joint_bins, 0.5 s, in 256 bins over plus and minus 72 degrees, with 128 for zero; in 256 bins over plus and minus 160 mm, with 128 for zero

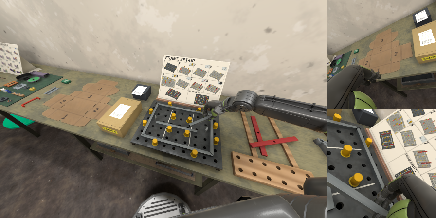R joints 101 80 -112 119 65 -47 36, 446 -325 933, 0 0 -100, 97 23 0, 10, tips 15 34 124, 24 59 125, 6 59 125, -10 42 56, -22 41 51. L joints 74 108 -35 120 104 -86 20, 302 431 1179, 0 0 -100, -100 0 0, 96, tips 15 12 123, 21 -106 124, 4 -106 125, -13 -107 122, -28 -104 102. Torso joints 420. Base. Head -10 45. Camera 100 -14 1391, 70 -12 -71, -18 -98 0

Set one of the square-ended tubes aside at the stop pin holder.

127 140 132 104 191 128 26 0 128 128 128 128 128 128 128 128 128 128 128 128 128 128 128 128 128 128 128 128 128 128 255 128 128 128 128 128 128 128 128 128 128 128 128 128 128 128 128 128 128 128 128 128
